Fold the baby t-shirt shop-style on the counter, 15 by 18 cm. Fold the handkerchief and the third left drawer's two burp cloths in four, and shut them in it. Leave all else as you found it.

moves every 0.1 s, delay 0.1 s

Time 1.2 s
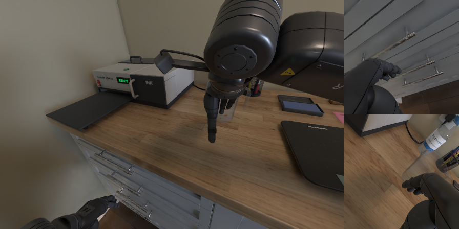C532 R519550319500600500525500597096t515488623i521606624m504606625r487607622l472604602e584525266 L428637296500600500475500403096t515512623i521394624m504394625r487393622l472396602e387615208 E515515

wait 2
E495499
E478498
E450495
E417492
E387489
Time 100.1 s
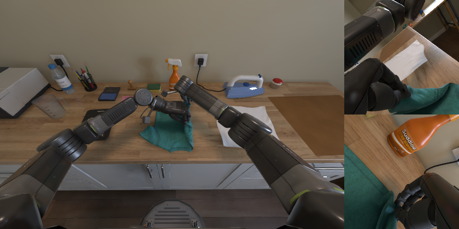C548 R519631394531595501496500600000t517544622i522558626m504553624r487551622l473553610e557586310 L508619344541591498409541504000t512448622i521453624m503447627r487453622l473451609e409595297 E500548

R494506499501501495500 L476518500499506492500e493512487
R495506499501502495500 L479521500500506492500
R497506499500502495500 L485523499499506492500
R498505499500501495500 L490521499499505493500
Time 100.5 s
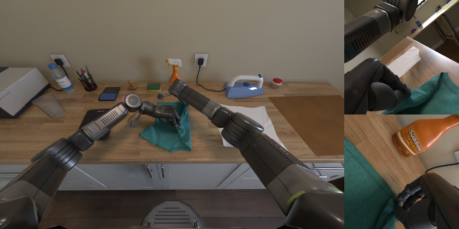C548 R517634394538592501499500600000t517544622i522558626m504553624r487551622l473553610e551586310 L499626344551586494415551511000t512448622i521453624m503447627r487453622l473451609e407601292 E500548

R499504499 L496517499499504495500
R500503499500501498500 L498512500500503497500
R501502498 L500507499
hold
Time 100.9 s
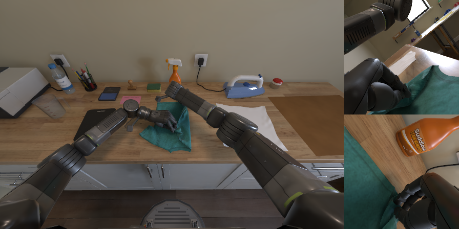C548 R517636394542591500500500600000t517544622i522558626m504553624r487551622l473553610e548585310 L497633344557582490419557514000t512448622i521453624m503447627r487453622l473451609e410604291 E500548

L501499499500500500500
R501499499
hold
R502497499500499501500 L503496499500500501500
R503495499500499502500 L505492499500499502500
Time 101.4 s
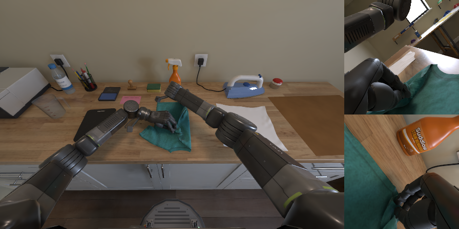C548 R517636394542591500500500600000t517544622i522558626m504553624r487551622l473553610e549585310 L497633344557582490419558514000t512448622i521453624m503447627r487453622l473451609e410604291 E500548

R505493499500499504500 L509487498501498503500
R507491499500498506500 L512483498501497505500
R509490499500497507500 L517479498501497506500
R511491499500497507500 L521477499501496507500i496525485e501484514
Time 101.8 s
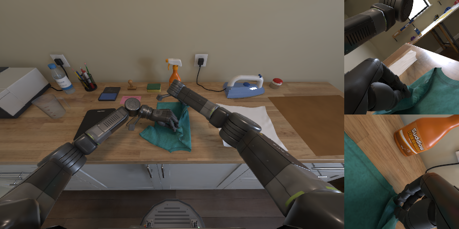C548 R518634394537593501497500600000t517544622i522558626m504553624r487551622l473553610e555586309 L501628344553585492416553513000t512448622i521453624m503447627r487453622l473451609e410601293 E500548

R512494499500497508500 L525480498501495508500
R513497499499497509500 L526483499501494509500
R514498499499497509500 L527487498500493508500
R515498499499498509500 L527488498500493508500
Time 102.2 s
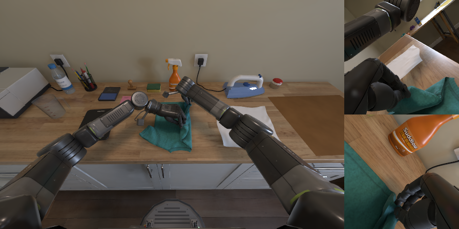C548 R522632394526597501493500600000t517544622i522558626m504553624r487551622l473553610e563588308 L510621344543590497410543507000t512448622i521453624m503447627r487453622l473451609e412595299 E500548

R515498499500498509500e521501496 L528490498501493508500
R514499499500498508500 L528492499501493509500
R515501499499497508500 L528496498500493509500
R514503499499497509500 L528499498500493509500
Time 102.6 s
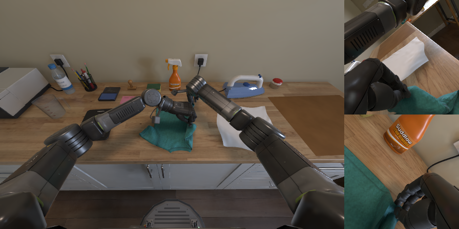C548 R527632395515599502490500599000t517544622i522558626m504553624r487551622l473553610e571589306 L520618344532595501405532498000t512448622i521453624m503447627r487453622l473451609e419589305 E500548

R513505500499498508500 L527501499500493508500
R512507500499499507500 L525502499500494507500
R509508499499499506500 L521502499499495506500
R507506499500499505500 L515502499500496505500
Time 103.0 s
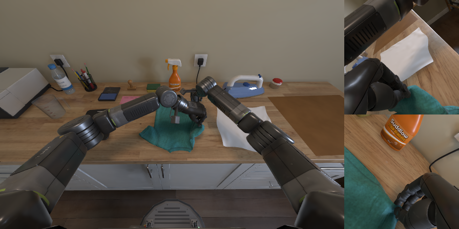C548 R532635395504600500487500599000t517544622i522558626m504553624r487551622l473553610e576591303 L530619343521598502403521490000t512448622i521453624m503447627r487453622l473451609e428585309 E500548

R504503499500499503500 L509501499500498503500
hold
hold
hold
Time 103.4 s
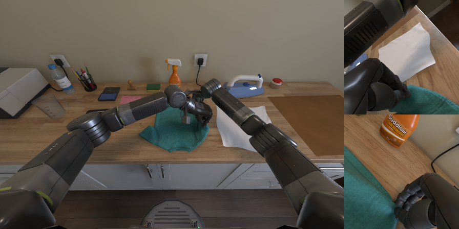C548 R533637395500600500486500599000t517544622i522558626m504553624r487551622l473553610e577592302 L534620344517599502402517487000t512448622i521453624m503447627r487453622l473451609e431584310 E500548

hold
hold
hold
Rt500510496i498491497m500499499r500502500l499502500
Rt499497500i499501499m500507500r500510500l500506500
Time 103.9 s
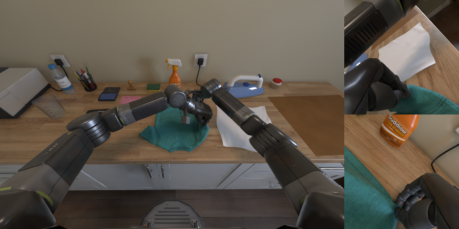C548 R534637395500600500486500599000t517544622i522558626m504553624r487551622l473553610e577592302 L534620344517598502402517487000t512448622i521453624m503447627r487453622l473451609e431584310 E500548

Rt498482502i499511500m500516501r500518501l499516500
Rt499478503i500513500m500517501r501514500l500517500
Rt499481502i500512500r501510499
Rt500491501i500505500r500506499l501507499
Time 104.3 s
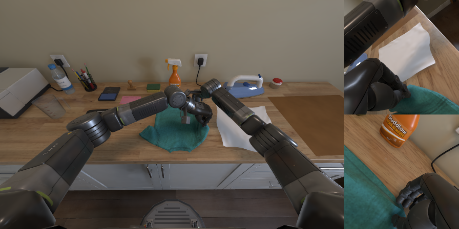C548 R534637395500600500486500599030t515525625i521570625m504570625r488568622l472570610e577592302 L534620343517598502402517487000t512448622i521453624m503447627r487453622l473451609e431584310 E500548

Rt500497500
hold
Rl500501500
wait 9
R499495500
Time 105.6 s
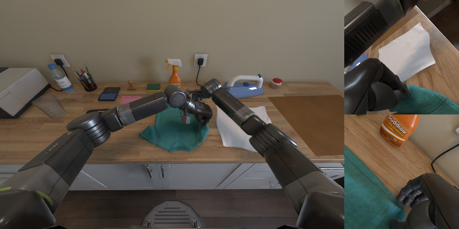C548 R534637395500600500486500599035t515522624i521571625m504571625r487572621l473574609e577592302 L534620344517598502402517487000t512448622i521453624m503447627r487453622l473451609e431584310 E500548

R499489500
R500481501
R501476500
R506474499500499500500
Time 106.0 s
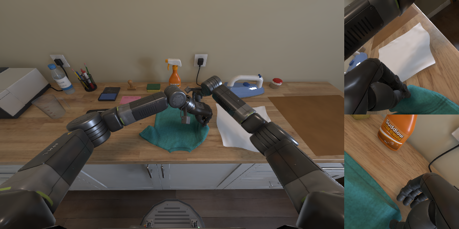C548 R534632395500600500486500599035t515522624i521571625m504571625r487572621l473574609e577590303 L534620344517598502402517487000t512448622i521453624m503447627r487453622l473451609e431584310 E500548

R512477497500497500500
R519482496500496500500
R522487495500496500500
R522492495500497500500
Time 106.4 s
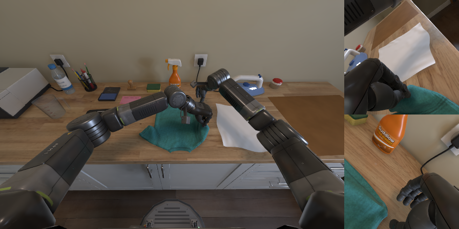C548 R540624394500600500482500598035t515522624i521571625m504571625r487572621l473574609e583587302 L534620343517598502402517487000t512448622i521453624m503447627r487453622l473451609e431584310 E500548

R518496495500498500500
R512498496
R505498498500499500500
hold
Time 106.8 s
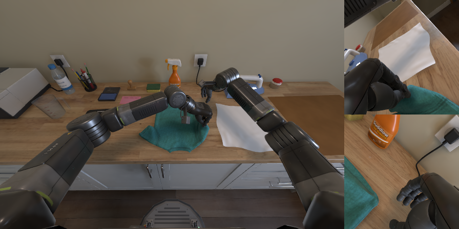C548 R546623393500600500480500598035t515522624i521571625m504571625r487572621l473574609e587587300 L534620344517598502402517487000t512448622i521453624m503447627r487453622l473451609e431584310 E500548

hold
hold
L496498498500500499500e496498501
R499499498 L493497498501501497500
L488496499501503495500
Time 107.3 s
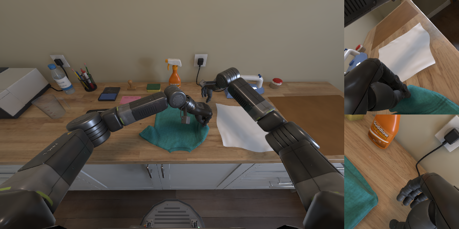C548 R546623393500600500479500598035t515522624i521571625m504571625r487572621l473574609e587587300 L533620343518598502402518487000t512448622i521453624m503447627r487453622l473451609e430584310 E500548

L485494499501504494500
L483495498500504493500
L482496498500504492500
L482498498500505492500
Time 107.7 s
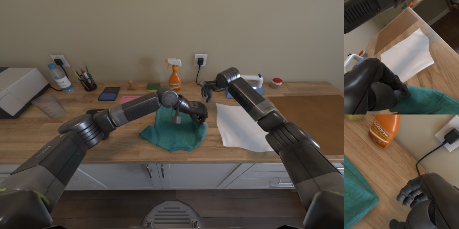C548 R546622393500600500479500598035t515522624i521571625m504571625r487572621l473574609e587587300 L528618343527596502404527492000t512448622i521453624m503447627r487453622l473451609e422587307 E500548

L482498499501505492500
L483500499500505492500
L484501499500505492500
L484503499499505492500
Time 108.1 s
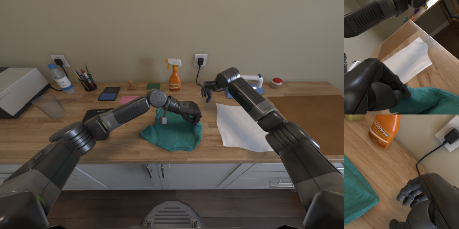C548 R546622393500600500479500598035t515522624i521571625m504571625r487572621l473574609e587587300 L521618343537593500407537499000t512448622i521453624m503447627r487453622l473451609e416592302 E500548

L485503499500505492500
L485505499500504492500
L485506499500504492500
L486506499499505492500
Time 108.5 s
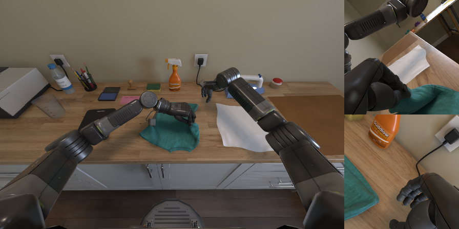C548 R546622393500600500479500598035t515522624i521571625m504571625r487572621l473574609e587587300 L516620343547588497412548504000t513448622i521453624m503447627r487453622l473451609e414598298 E500548

L486506499499505491500e498509491
L487508499499504491500
L486509499499503491500
L487511499499503491500
